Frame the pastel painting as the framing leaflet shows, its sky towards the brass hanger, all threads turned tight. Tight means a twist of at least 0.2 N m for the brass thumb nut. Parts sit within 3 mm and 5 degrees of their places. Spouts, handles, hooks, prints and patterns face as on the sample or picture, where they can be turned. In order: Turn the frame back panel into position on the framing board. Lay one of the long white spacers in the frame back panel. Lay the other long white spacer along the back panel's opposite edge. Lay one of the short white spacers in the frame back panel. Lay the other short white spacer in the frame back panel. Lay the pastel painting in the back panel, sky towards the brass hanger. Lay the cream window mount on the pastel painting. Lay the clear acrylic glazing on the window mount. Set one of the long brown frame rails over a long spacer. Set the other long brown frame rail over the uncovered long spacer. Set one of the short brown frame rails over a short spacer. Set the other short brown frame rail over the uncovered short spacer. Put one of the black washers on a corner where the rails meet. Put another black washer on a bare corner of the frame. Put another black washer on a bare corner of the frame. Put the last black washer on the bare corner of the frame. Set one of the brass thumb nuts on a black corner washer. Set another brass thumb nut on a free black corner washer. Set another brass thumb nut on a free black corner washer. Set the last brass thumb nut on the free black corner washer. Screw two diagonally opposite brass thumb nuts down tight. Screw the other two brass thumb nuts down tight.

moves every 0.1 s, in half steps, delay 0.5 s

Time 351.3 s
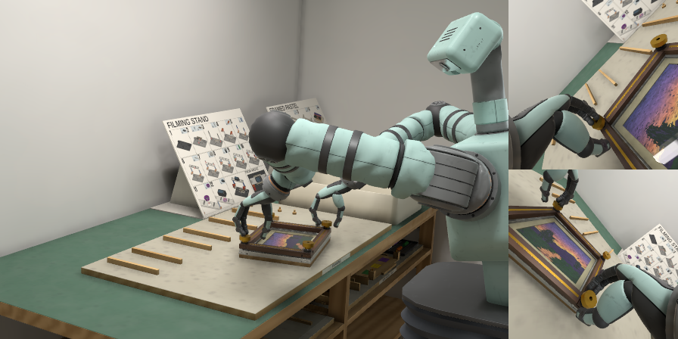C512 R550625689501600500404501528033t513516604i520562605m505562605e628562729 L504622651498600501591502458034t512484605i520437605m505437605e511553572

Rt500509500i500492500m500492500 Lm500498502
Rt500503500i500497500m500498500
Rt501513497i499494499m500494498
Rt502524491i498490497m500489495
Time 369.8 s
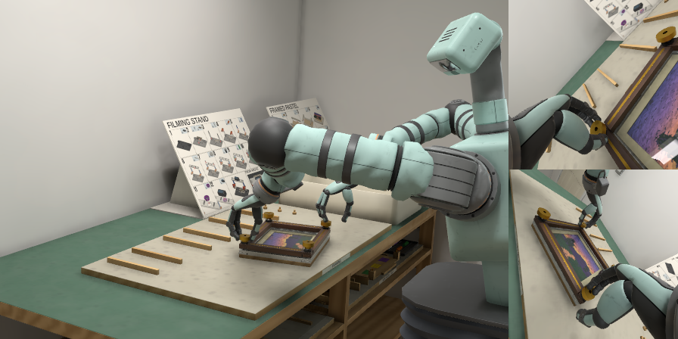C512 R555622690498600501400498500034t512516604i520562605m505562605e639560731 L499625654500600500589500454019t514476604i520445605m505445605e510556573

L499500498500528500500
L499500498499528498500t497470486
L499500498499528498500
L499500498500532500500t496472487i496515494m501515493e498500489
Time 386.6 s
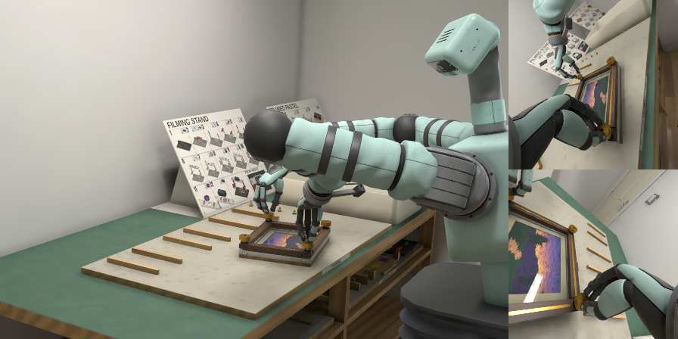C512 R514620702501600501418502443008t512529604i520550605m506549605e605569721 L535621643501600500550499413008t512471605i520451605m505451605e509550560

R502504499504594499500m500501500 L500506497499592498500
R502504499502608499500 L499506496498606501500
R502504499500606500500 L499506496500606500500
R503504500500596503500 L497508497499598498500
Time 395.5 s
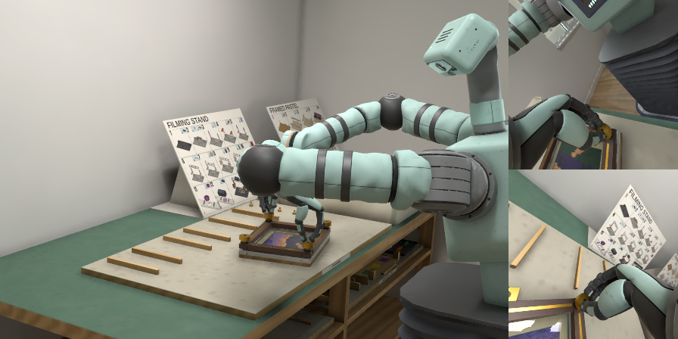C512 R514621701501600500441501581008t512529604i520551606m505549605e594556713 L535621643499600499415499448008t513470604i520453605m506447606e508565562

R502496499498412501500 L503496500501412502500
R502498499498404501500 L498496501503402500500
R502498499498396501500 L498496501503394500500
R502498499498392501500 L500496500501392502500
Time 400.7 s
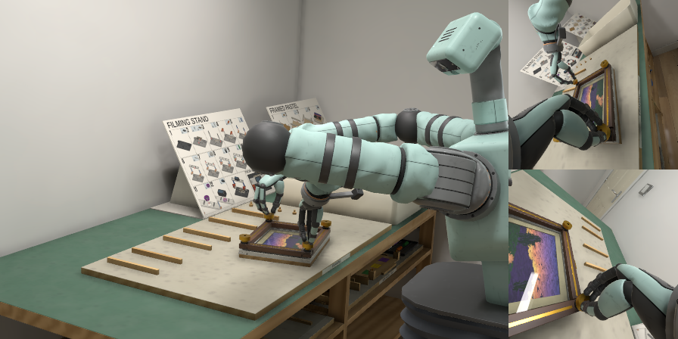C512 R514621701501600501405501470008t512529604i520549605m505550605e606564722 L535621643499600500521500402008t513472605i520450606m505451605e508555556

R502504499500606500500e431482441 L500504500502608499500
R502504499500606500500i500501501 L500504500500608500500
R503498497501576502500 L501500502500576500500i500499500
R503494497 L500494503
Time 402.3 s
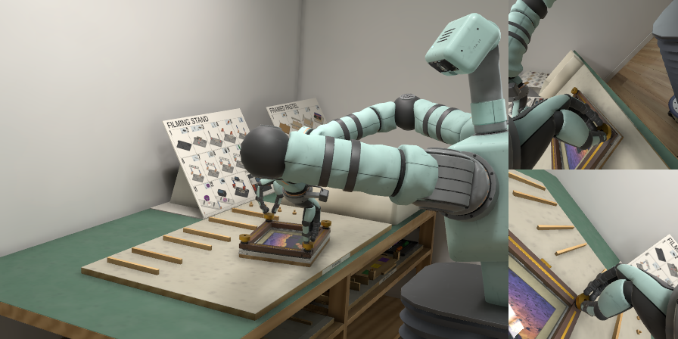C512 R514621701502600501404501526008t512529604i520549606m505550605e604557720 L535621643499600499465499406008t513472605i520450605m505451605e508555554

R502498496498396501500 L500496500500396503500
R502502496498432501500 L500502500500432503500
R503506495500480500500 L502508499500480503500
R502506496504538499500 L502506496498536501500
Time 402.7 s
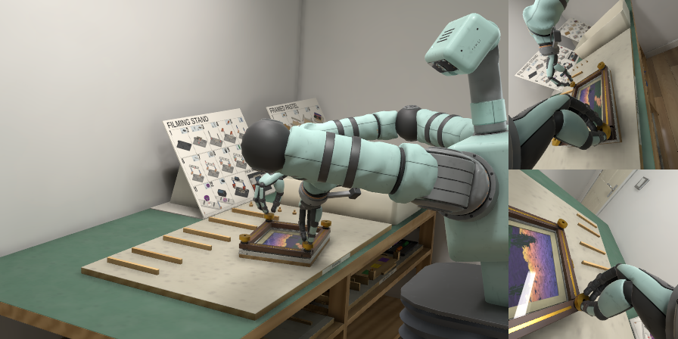C512 R514621701501600501409502459008t512529604i520549606m505550605e606566722 L535621642501600499534499406008t513472605i520451605m505451605e509554558

R503506497504584499500i500501500 L502506496497582500500
R503506500502602499500 L499506496497602500500t499501500
R501506502500606500500 L497506497500608500500
R502504499498604501500 L497506497500604500500e496504440
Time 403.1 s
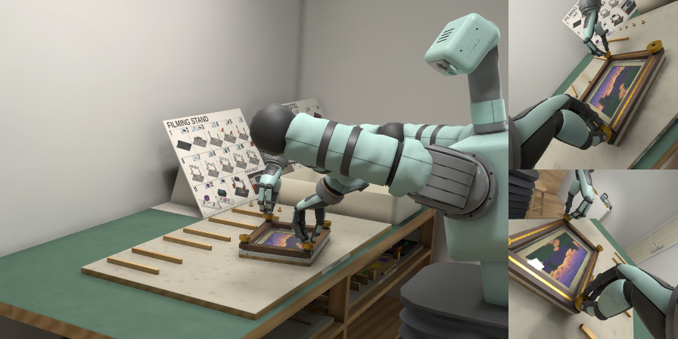C512 R514621702500600499456499410008t512529604i520549606m505550605e594574713 L535621643500600501586500448008t513472605i520451605m505451605e512549575

R503504497498598501500i500501500e504458502 L497506497499598498500
R504504499500592500500 L496506498499594498500
R503504500501590502500i501502500 L494506502501590502500e494540500
R502504499501592502500 L494504502501590502500
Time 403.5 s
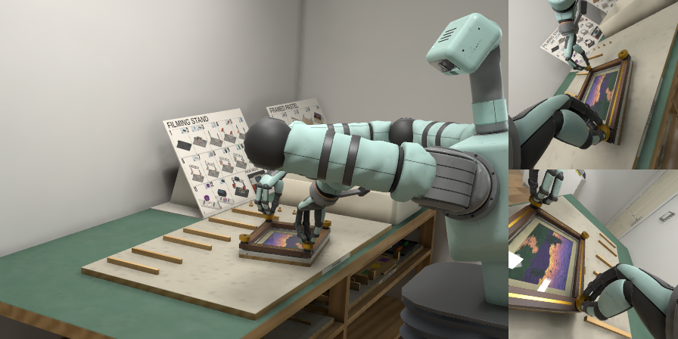C512 R514621701501600501419501442008t512528604i520549605m505550605e604571720 L535621643500600499551499414007t513470604i520450605m505451605e509555562

R500504497500598500500 L497504500500598500500i500499501
R502504499500606500500 L498504501502606499500
R502504499501608502500i500501501e426480435 L500504500502608499500
R502504499501594502500m500500501 L500504500500596500500
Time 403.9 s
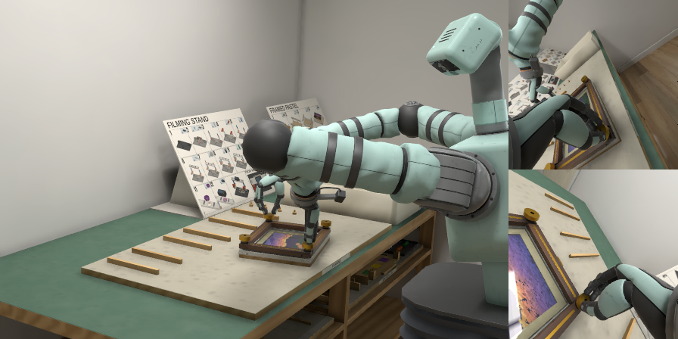C512 R514621701501600500401501513009t512529604i520550605m505550605e606561721 L535621642500600499478499402007t513471604i520451605m505451605e508554554

R503502497501552502500 L501504502500554500500i500499500
R503502497501516502500 L501504502500518500500i500498500
hold
hold
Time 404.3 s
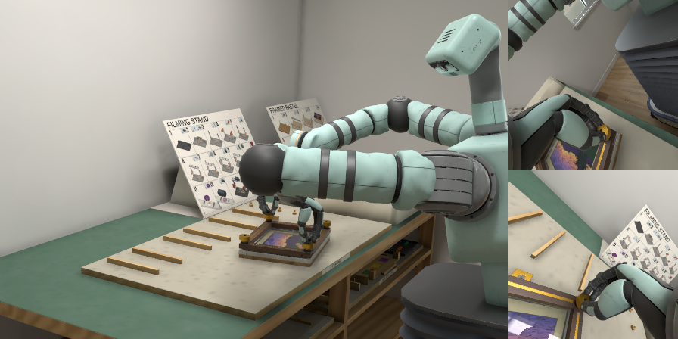C512 R514622701501600500436501577008t512529604i520550605m505549605e595557714 L535621643500600500419499442007t513471604i520451605m505451605e508566560

R503498500 L501496502
R503492500500494500500 L501490502502492499500t499500500
R503492500500456500500i499500501 L501490502500454500500
R503494497498414501500i500499500 L502494499501414502500i500501500
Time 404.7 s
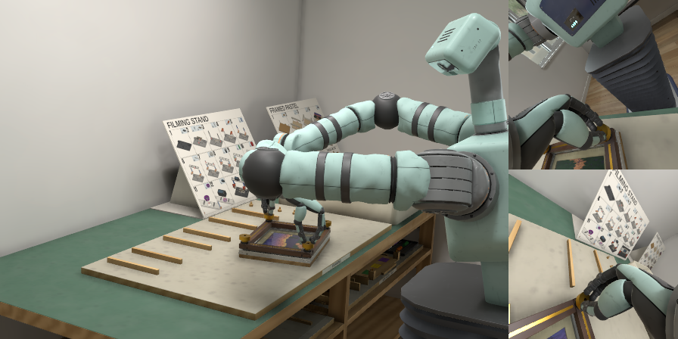C512 R514621701500600501474500597008t512529604i520550605m505550605e587555706 L535621643500600500402500483007t513471604i520451605m505451605e509569570

R505496496498396501500 L503496497501398502500e493472430
R504496499498394501500 L503496497500396500500
R503498500498400501500 L502498499502400499500
R501498502498408501500e541518526 L500498500503408500500
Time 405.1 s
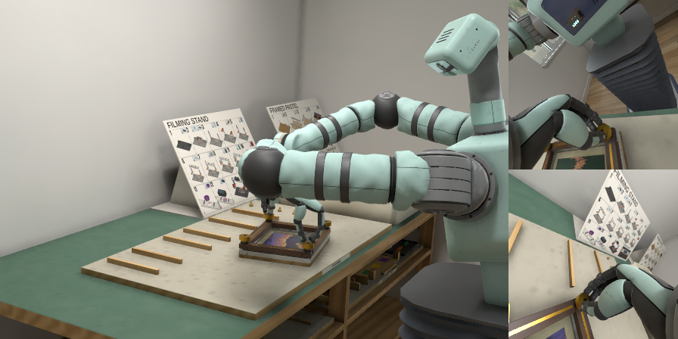C512 R514621701501600501468500595009t512529604i520551606m505550606e587554706 L535621643500600499403500475008t513471604i520450605m505451605e509568569

R501498502498410501500 L502498499500412500500
R502496499498410501500 L504498499500412500500e499506508
R502498499498408501500 L503498500501408502500
R500498500498402501500 L498496501503400500500
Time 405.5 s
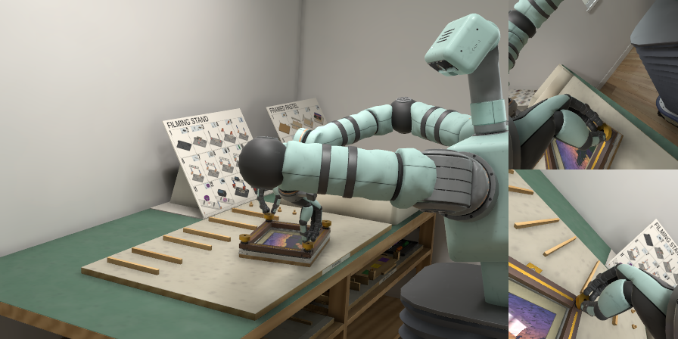C512 R514621701501600500411501546008t512529604i520549606m505550606e600559718 L535621643499600499447498415008t512471604i520450605m505451605e508561556

R500498500498396501500 L498496501503394500500
R503498497498392501500 L501496502501392502500
R503500495498406501500 L500498500500406503500
R503504495500446500500 L499504498500446503500
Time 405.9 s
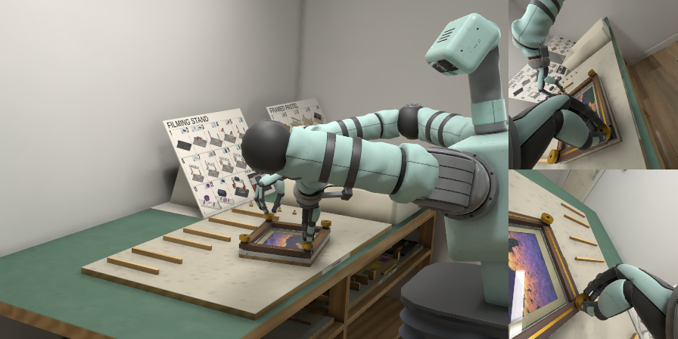C512 R514621701501600501402502480008t512529604i520549606m505549606e607563722 L535621642500600498512498401008t512471604i520451605m505451605e508554554

R502506496503496500500 L502508496498496501500
R503504497503552500500 L503504497498552501500
R502504499502592499500m500501500e566478549 L502504499497590500500t500501500
R502504499502606499500i500501500 L500504497497606500500
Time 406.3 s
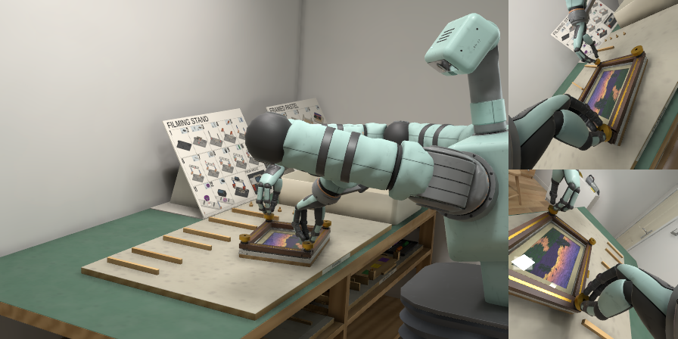C512 R514621702500600500445500417008t512529604i520549606m505549606e599574717 L535621643501600500578500438008t512471604i520451605m505451605e510553569

R503504500502606499500 L499504496500608500500t499503501e490514421
R502504499500600500500 L497504497502602499500
R503504497500596503500 L496502498499596498500t498505501i500502499m501499501
R504504499500592503500i499502500 L494502500500592500500e498512489
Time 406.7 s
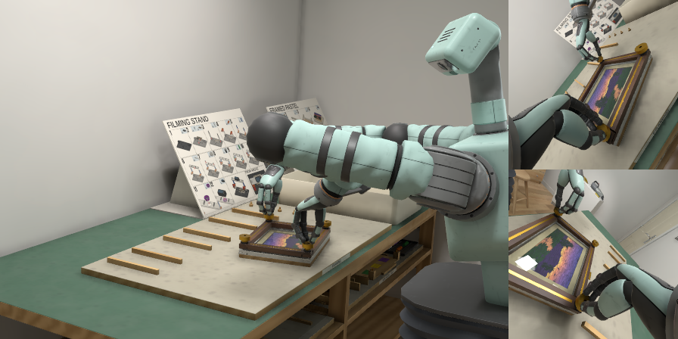C512 R514621701500600500435500424008t512528604i520549605m505549605e598575716 L535621643500600500570500429006t513469604i520449606m505451605e510553571

R504504499498590501500 L496502501503588500500t498506501e494550500
R502504499500594500500 L497502500502594499500i500503499
R500504497500602500500 L497502500500602497500t498505502
R502504499500606500500i500500501 L500502500500606497500t499502501m500497501
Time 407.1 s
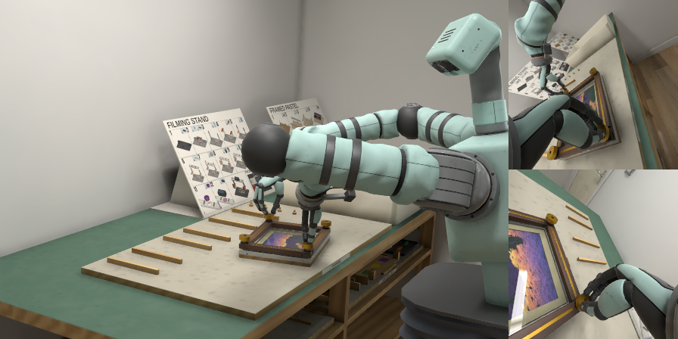C512 R514621701501600501400501492008t512529604i520549605m505550605e606563722 L535622642500600499499499400005t514468604i520449606m505451605e508556555

R503504497501606502500 L501500502502608499500t500498500m500496502
R503500497503584500500i501501501 L501498502502584499500
R503494497501540502500i501501501 L501492502502542499500t501497499i499504499
R504492499500486500500 L501490502500488500500t501497499m500496502
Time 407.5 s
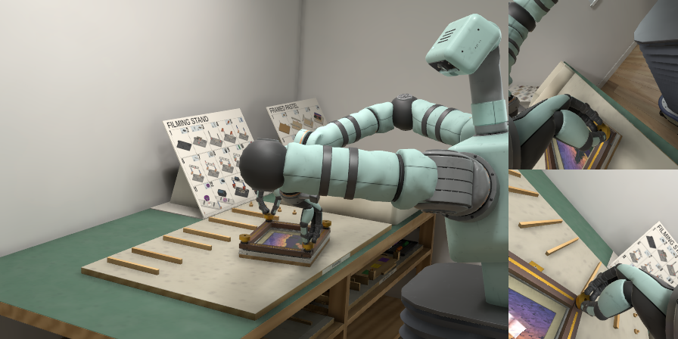C512 R514622701501600500419501559008t512529604i519550605m505549605e600557718 L535622643499600499435498424009t512473604i521449605m506452604e508562555

R506494500500434500500e541506541 L503492500500434500500t500499500i499503500m500498501e492484451
R504494499498404501500i500499499 L503494497501402502500i500499501m500501500
R503494497498394501500 L503496497501394502500i500498501m500502499
R503498497500396503500 L502498499501396502500i500498500
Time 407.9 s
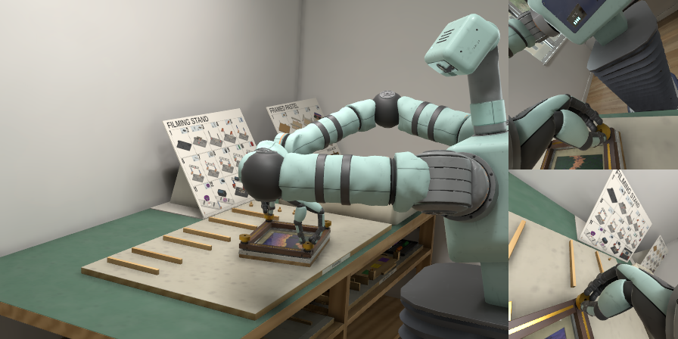C512 R514621701501600500473500596008t512529604i520550605m505550605e587554706 L535622643500600500402500481009t512472605i521449605m505451605e509570569

R503498500500400503500 L500498500503402500500
R501498502498404501500 L503496500502406499500
R501498502498406501500 L504496499502408499500e502492506
R502498499498406501500 L502498499500408500500e497520515
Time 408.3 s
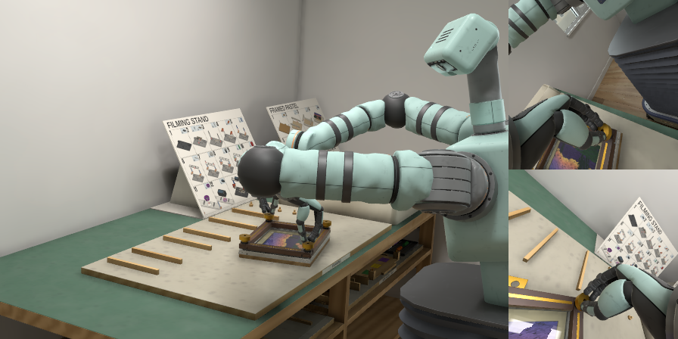C512 R514621701501600500429501570009t512529604i520550606m505550605e595555713 L535621643499600499425498434008t513471605i520452605m506449606e508566560

R502496499500402500500 L498496501501400502500
R500496500500396500500 L498496501501394502500
R502498499498394501500 L501496502501392502500
R502500496498398501500 L501498502501398502500
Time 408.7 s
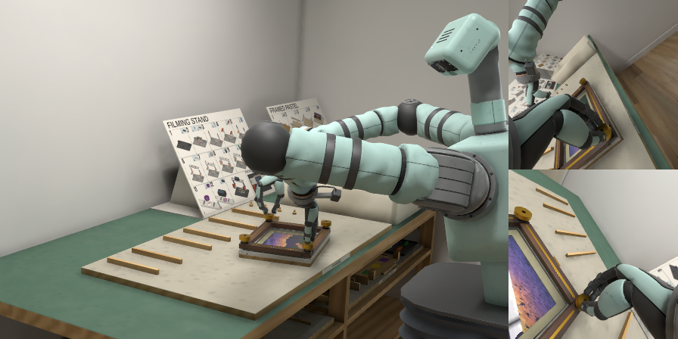C512 R514621701501600501400501503008t512529604i520549605m505550605e606560721 L535621642500600499488499401008t513471605i520451605m506450605e508555554

R502502496498432501500 L500502500500434503500
R503506495500480500500 L500506497500480503500
R503504495502538499500 L502506496498536501500
R503504497502584499500e559480547 L502504496497582500500
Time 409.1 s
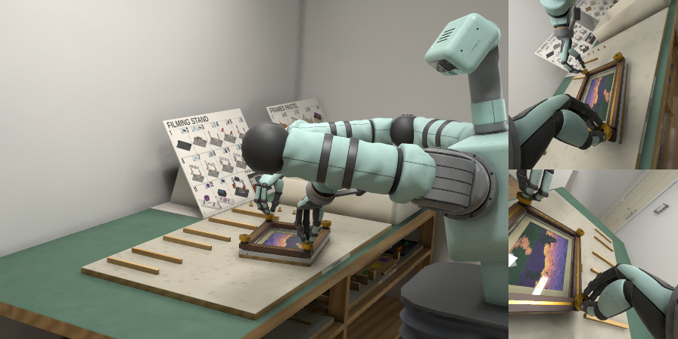C512 R514621702501600501426502433008t512529604i520549605m505550605e604570720 L535621643501600499560499420008t512471605i520451605m506450605e509556562

R502504499502604499500 L499504496500602500500e480536406
R502504499502606499500i500501501 L497504497500606500500t499502500
R502504499501602502500 L497504497500604500500t499503500
R504504499500596503500 L497504497500598500500
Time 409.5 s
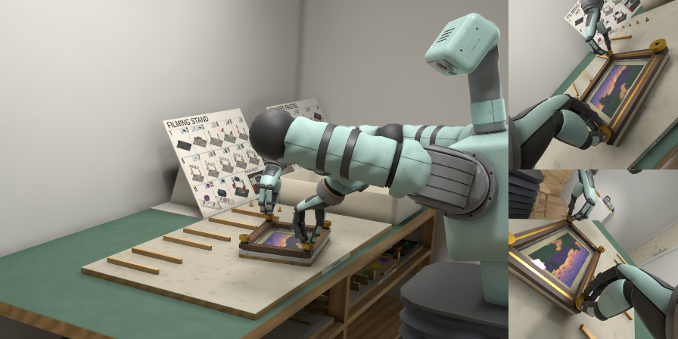C512 R514622702500600500452500412009t512528604i520549605m505549605e594575713 L535621643500600501583500445007t513470605i520451605m506450605e512552575

R504504499498594501500 L497504500500594500500t500501500
R502504499498594501500 L496504501500594500500e497538503
R502504499498596501500 L496504501500596500500t500499500i500500501
R502504499500602500500i500502500 L498502501502602499500
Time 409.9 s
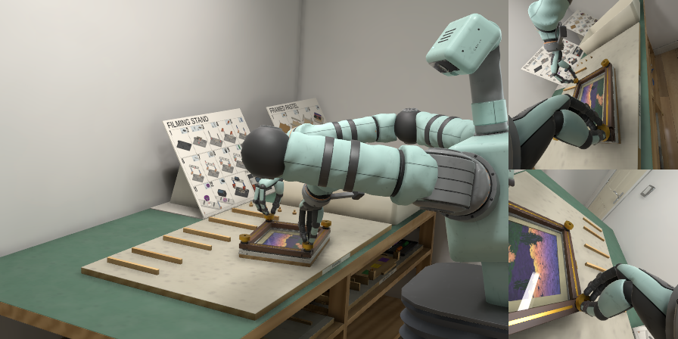C512 R514622701501600501405502469008t512528604i520549605m505550605e605566722 L535621643500600499524499403007t513470604i520450605m505451605e508557558

R502504499500606500500 L498502501502606499500
R503504497501606502500 L500504500500608500500
R504502499503590500500i500502501 L501500502500592500500
R503496497503550500500 L501496502500550500500
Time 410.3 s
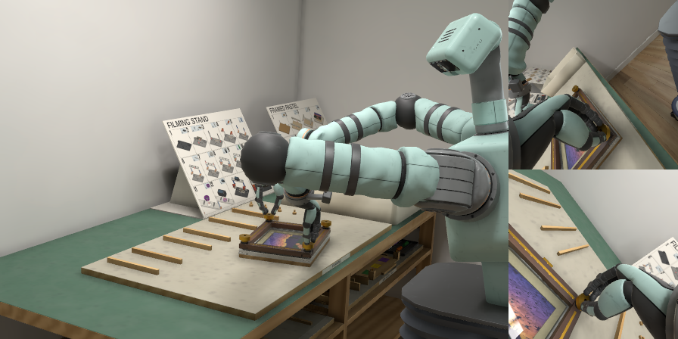C512 R514622701500600500408500539008t512529604i520549605m505550605e603556719 L535622643499600499454499411008t513472604i520451605m505451605e508559554

R503492497500498500500 L501492502500498500500i501499500
R504492499498444501500e534502537 L503492500500444500500
R506494500498408501500e557510557 L504494499501408502500
R504494499500394500500i500499500 L503496497501394502500
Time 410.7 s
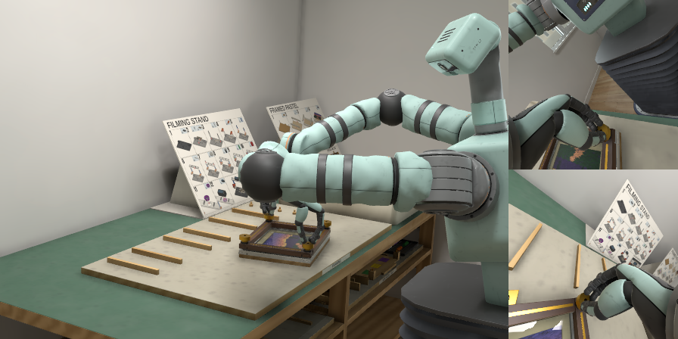C512 R514622701500600500461500592008t512529604i520550605m505550605e590553709 L535621643500600500405500470007t513471604i520451606m506450605e508569565

R504496499500394503500 L502496499501394502500i499500500
R503498500498400501500 L500498500502402499500
R501498502498404501500 L502498499502406499500
R500498500498406501500 L502498499500408500500
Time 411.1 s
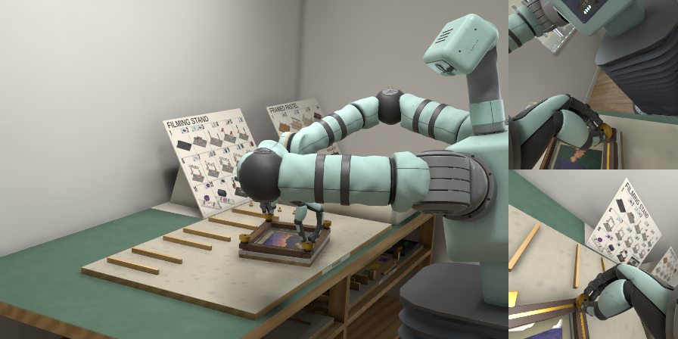C512 R514621701501600500448501585009t512529604i520551606m505550605e590552708 L535621643500600499411499455008t513471604i520450606m506450605e508569565

R502498499498408501500 L503496500501408502500
R502498499498404501500 L501496502503402500500
R502498499498396501500 L500496500503394500500
R502498499498392501500 L500496500501392502500e514480590
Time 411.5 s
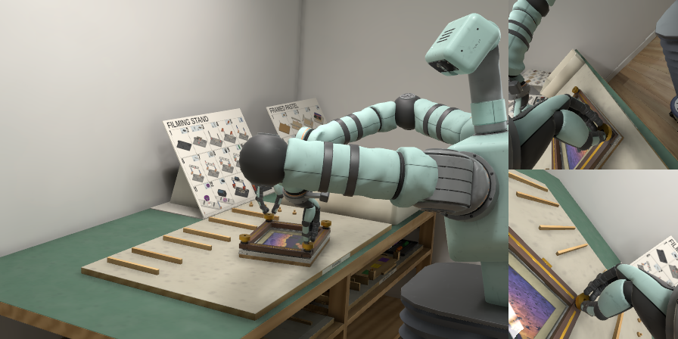C512 R514621701502600501403501524009t512529604i520550606m505550605e603556719 L535621643499600499468499405008t513471604i520450606m506450605e508560553

R502496499498394501500 L501496502500394503500
R502496496498424501500 L500496500500424503500
R503496495500468500500 L500496497500468503500
L502496496
